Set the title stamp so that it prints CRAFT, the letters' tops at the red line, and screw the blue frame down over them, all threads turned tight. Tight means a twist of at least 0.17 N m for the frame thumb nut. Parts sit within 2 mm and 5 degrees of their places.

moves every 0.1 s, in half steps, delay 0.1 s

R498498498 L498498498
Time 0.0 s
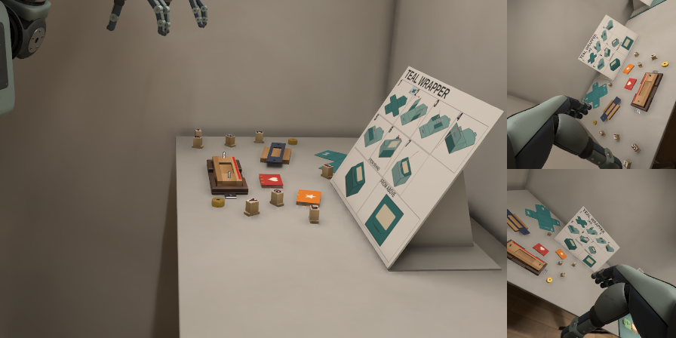C518 R450526537501600500598499481081t513490603i518589604m503590605r489590602e388469488 L461531629500600500402500518081t513510603i518411604m503411605r489410602e406469584

B504497499
B515491497
B529482495
B539476494
B540475494
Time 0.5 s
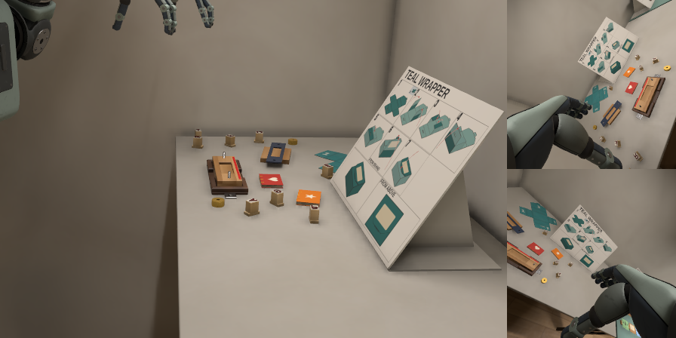C518 R456525531501600499598499481081t513490603i518589604m503590605r489590602e393469484 L467531623501600500402501519081t513510603i518411604m503411605r489410602e412469579

B534479494
B521487496
R481494514
hold
hold
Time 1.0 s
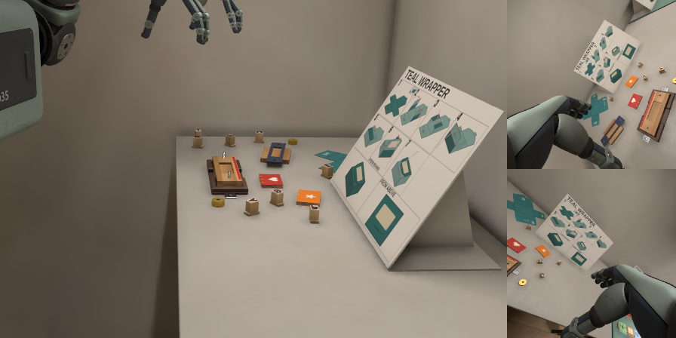C518 R468526517500600500598500479081t513490603i518589604m503590605r489590602e404468471 L480531609500600501402500520081t513510603i518411604m503411605r489410602e424468567

hold
hold
hold
hold
hold
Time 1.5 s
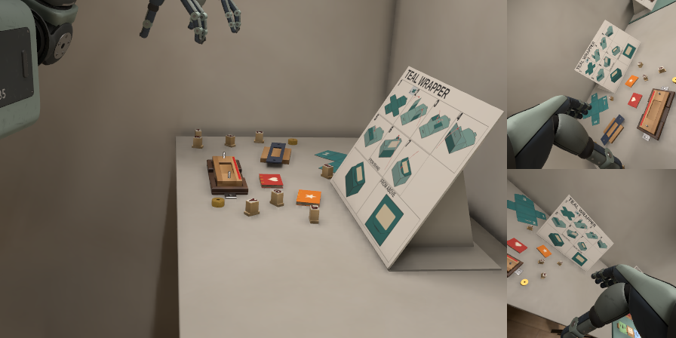C518 R468527518500600500598500479081t513490603i518589604m503590605r489590602e404469472 L480531610500600501402500520081t513510603i518411604m503411605r489410602e424469567

hold
hold
hold
Li499500500m500504500r500501500
Li498500500m500524497r500515501
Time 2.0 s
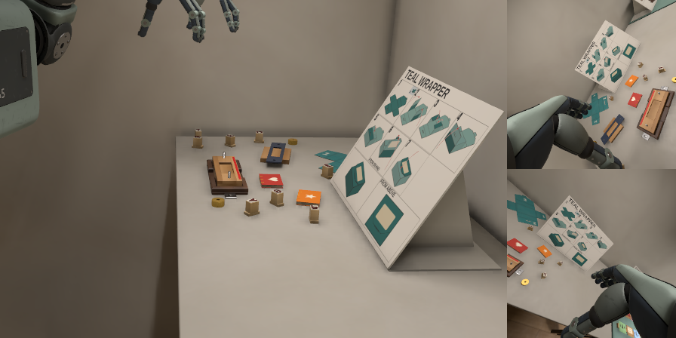C518 R467526519500600500598500479081t513490603i518589604m503590605r489590602e404469472 L480531610500600500402500520081t513510603i518411604m503411605r489410602e424469567

Li496500500m501545480r500540492
Li496500500m501545466r502553468
Lm501528462r502539454
hold
hold
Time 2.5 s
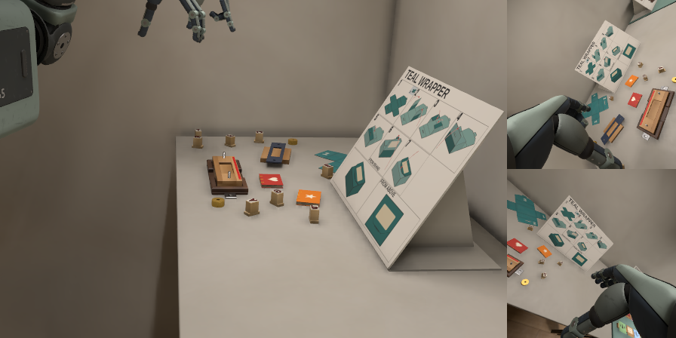C518 R467526519500600500598499479081t513490603i518589604m503590605r489590602e404469472 L480531610500600500402500520061t513510603i513412604m504462569r491466566e424469567

Lr500500495
Lt500499500i500502500m500500499
L501506506502500500500t500496501i500505501
L508518515504498500500t500492501i500508501
L519538528506496499500t500490501i500508500
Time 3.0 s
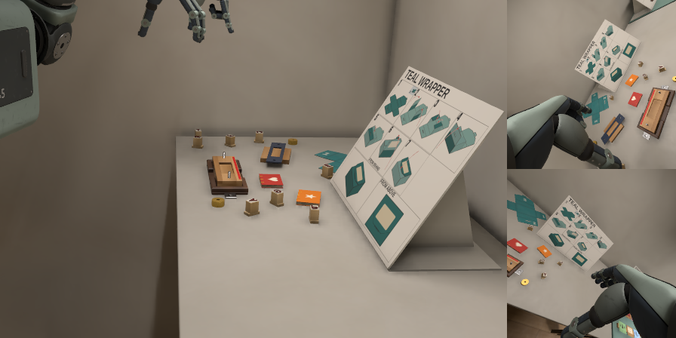C518 R467526518500600500598499479081t513490603i518589604m503590605r489590602e404469472 L480532611500600501402500520055t513508604i513418606m505463563r491466556e425469568

L528554541510496497500t500489501i500506499
L534568555514496497500t500489500
L539574562516494496500t500489500i500504499
L541578564516494498500t500490500i500507500
L541578562516494498500t500499500i500502500r500500499
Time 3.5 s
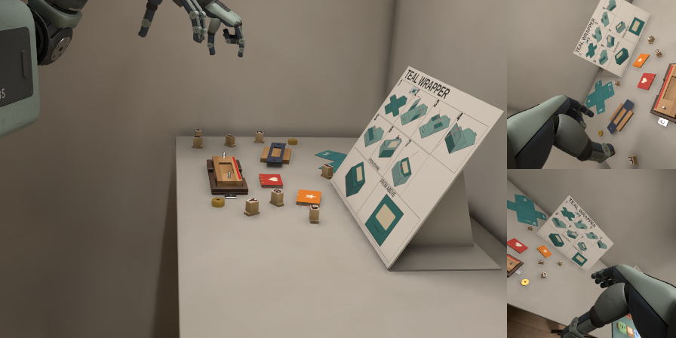C518 R467526519500600500598500479081t513490603i518589604m503590605r489590602e404469472 L489548625502599511401500516034t513492605i513428606m505463563r491466556e436475574

L539578564516494496500t501487498i501514498m500500498r500500498
L539578564516494496500t500501500i500501500m500500499r500500499
L541578564516492498500t499498500i499503500e554564539
L541576564516492498500t499502500m500500501r500500501e552568535
L541576562516494496500e544570538
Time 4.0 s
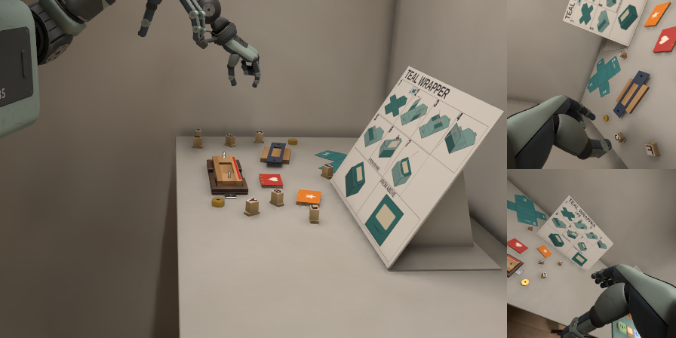C518 R467526519500600500598499479081t513490603i518589604m503590605r489590602e404469472 L501569642502597524401499510025t513487605i513435606m505463562r491466555e450488585

L536576559514494497500
L529572547512496499500
L520566534510496499500
L510558519
L503548506
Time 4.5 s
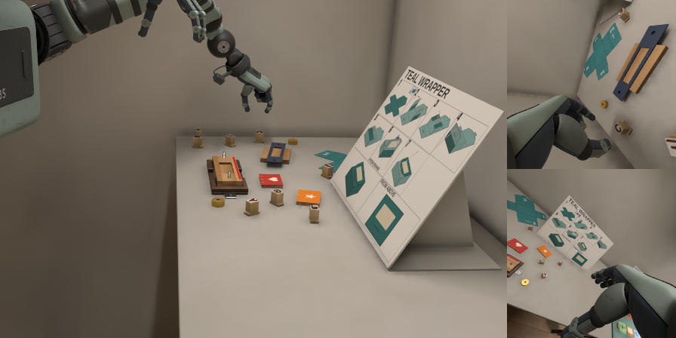C518 R467526519500600500598499479081t513490603i518589604m503590605r489590602e404469472 L510589655502594534400500506024t512486604i512435605m505463562r491466556e459505594

L498532500
L498520498
L498508498
L498502498
hold
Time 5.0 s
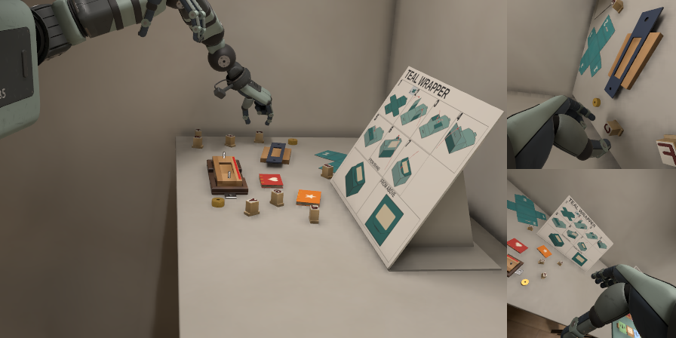C518 R467526519500600500598500479081t513490603i518589604m503590605r489590602e404469472 L510596656502594534400500506024t513486604i512435605m505463562r491466556e461510596

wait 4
L496496496
hold
hold
L498496498
hold
L500502498t500497500i500504500
L502510500502502500500t501493500i501508499m500500499r500500499
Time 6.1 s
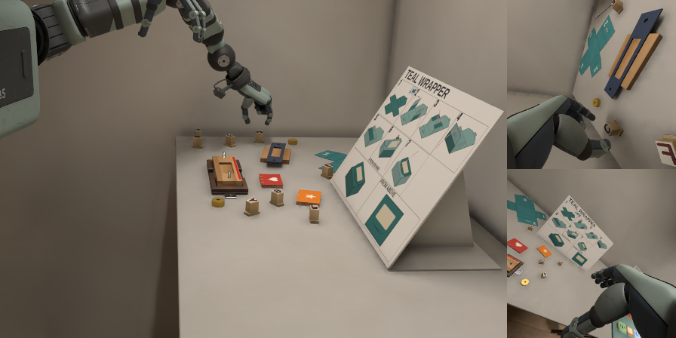C518 R467526519500600500598500479081t513490603i518589604m503590605r489590602e404469472 L510596656502594534400500506024t513486604i512435605m505463562r491466556e461510595

L504522504502504500500t500499500i500502500m501500500r501500500
L505532508500504500500t500499500i500503500
L503536510500504500500i500498500m500500501
L501530510i500499500
L499518506r499500500
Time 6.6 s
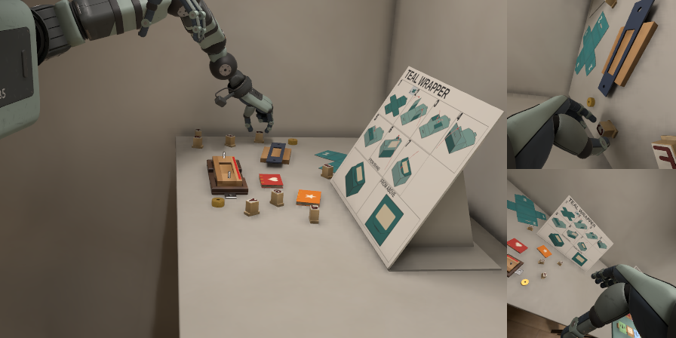C518 R467526519500600500598500479081t513490603i518589604m503590605r489590602e404469472 L512603657503594534400500509019t513483604i513440605m506463562r492466555e462515599

hold
hold
hold
hold
Lt500497500i500503500
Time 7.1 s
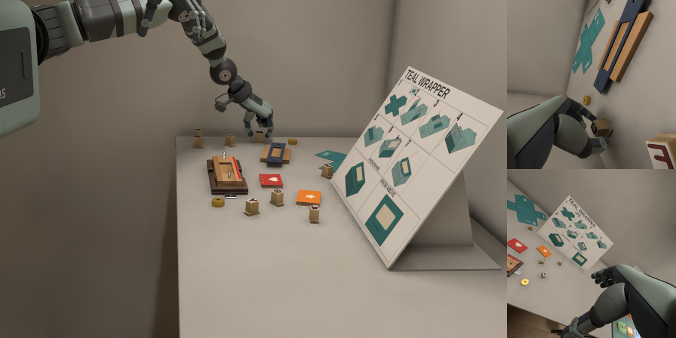C518 R467526518500600500598500479081t513490603i518589604m503590605r489590602e404469472 L512605658503594535400500509019t513483604i513439605m505463563r491466555e462518600

Lt500496500i500505500
L498498498t500496500
Lt500496500i500505500
Lt500497500i500505500
Lt500497500i500505500
Lt499496500i500505500
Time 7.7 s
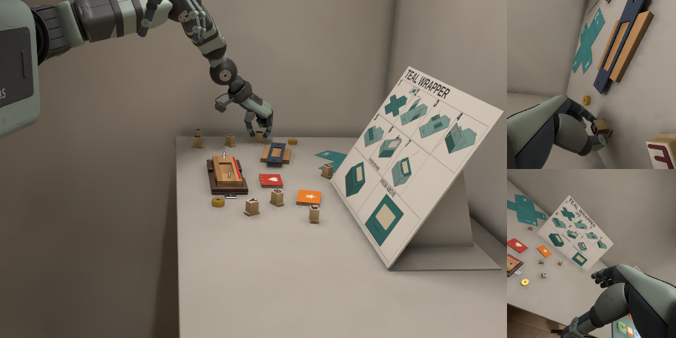C518 R467526519500600500598500479081t513490603i518589604m503590605r489590602e404469472 L512605658503594534400500509011t513478604i513445605m505463563r491466555e462518600

Lt500499500i500502499
Lt500494498i501508497m500500498r500500499
Lt501488496i502513495m500500497r500500497
R497500492 L498494498t502484495i503514495
R496504482500502500500 L498484498m500500497
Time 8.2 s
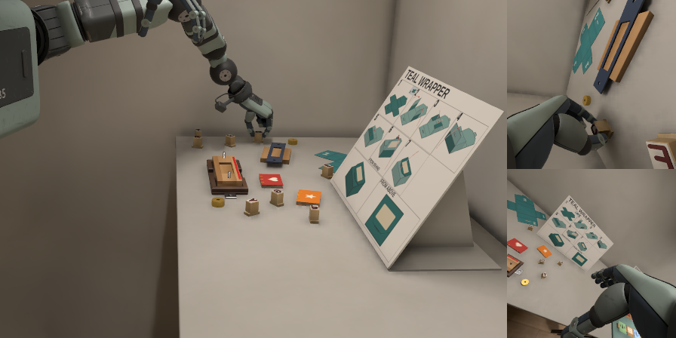C518 R467526519500600500598500479081t513490603i518589604m503590605r489590602e404469472 L512605658503594535400500509008t513477604i513449605m505463561r491466554e462518600

R496512464500504500500 L498468498i502514495m500500497r500500498
R496522440500506500500 L498450498r500500498
R496530420500506500500 L498436496500498500500m500500497r500500498
R496534404502508500500 L497430492500494500500r500500498
R495538396500510500500 L496436482500484500500
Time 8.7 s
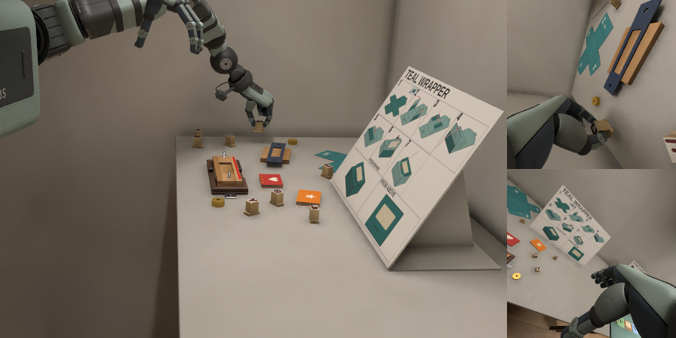C518 R467531507500600499597500476081t513490603i518589604m503590605r489590602e404469462 L512596658503594535400500509007t513476604i513449605m505463557r491466551e461512598

R495538396500510500500 L493452473500472500500m500500498r500499498e502468439
R495538396500510500500 L492470461500458500500e506478419
R497538396500510500500 L489486451500446500500e506486405
R497540396500510500500 L488492445500438500500m500499498r500499499e504494399
R495538396500510500500 L486496443500436500500
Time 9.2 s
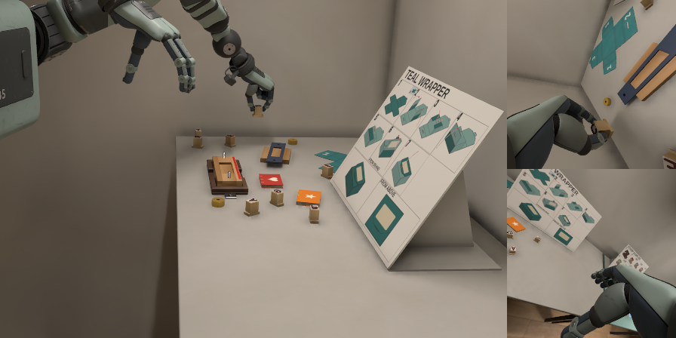C518 R466541481500600500595500467081t513490603i518589604m503590605r489590602e401475442 L510586650493594534402500479007t513476604i513449605m505463554r491465548e460503581

R495538396500508500500 L486498443500436500500
R496538398498508498500 L486498443502436500500r500499499
R496538398498510498500e472536445 L488498445502436502500
R498538398500510500500 L488498445500436500500
R498538398500510500500 L488498445500434500500
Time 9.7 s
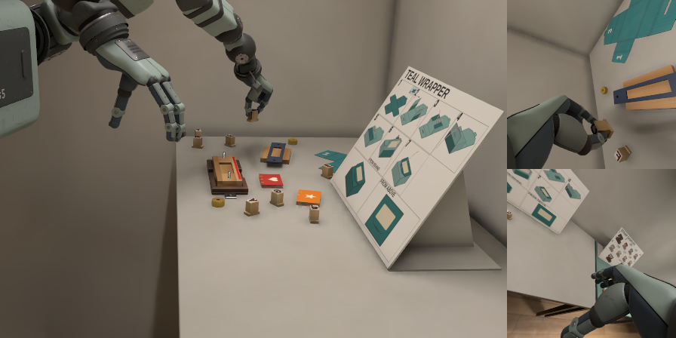C518 R466552453500600500592500460081t513490603i518589604m503590605r489590602e395484424 L506585635475594525429500429008t513476604i513449605m505462553r491464547e459504561

R496538398500510500500 L488498445500434500500
R496538398500510500500 L488500445500436500500
R498538400500510500500 L486498445498436500500
R496536404498510500500 L484498445498436500500
R497532414498508498500e478552466 L485498447498436500500
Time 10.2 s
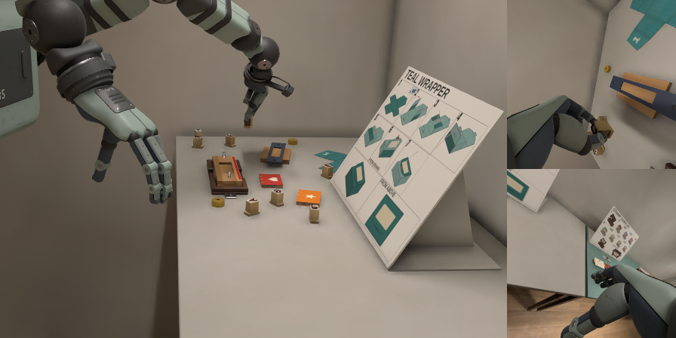C518 R465562427500600501588501452081t513490603i518589604m503590605r489590602e386498410 L503585620466594507480501402008t513476604i513449605m505462553r491464547e459506557

R497526430500506498500e483550472 L485500449500436502500
R497518452500504500500e492534483 L485500447500436502500
R499508472 L485500447498436502500
R499502490498502500500 L485498447498436500500
L485498449500436500500
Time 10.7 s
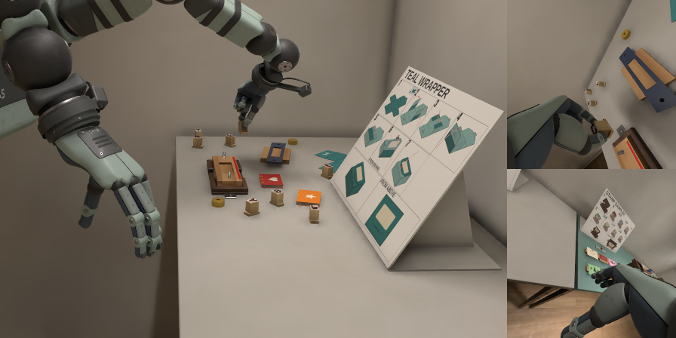C518 R465569410500600501585501448081t513490603i518589604m503590605r489590602e382508404 L500585605468594488537501407008t513476604i513449605m505462553r491464547e461506563

L485498447500436500500
L484498445498436502500
L482498446498436502500
L482500446500436500500
L482498446500436500500
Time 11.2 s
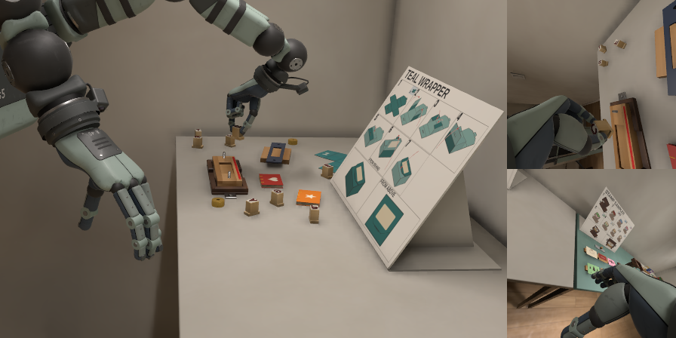C518 R465569410500600500585500447081t513490603i518589604m503590605r489590602e382508404 L496585591480594472582501443008t513476604i513449605m505462553r491464547e462505573

L482498446498436500500
L483500448498438500500
L485508453500446502500
L488518463500458502500
L491528475500470500500
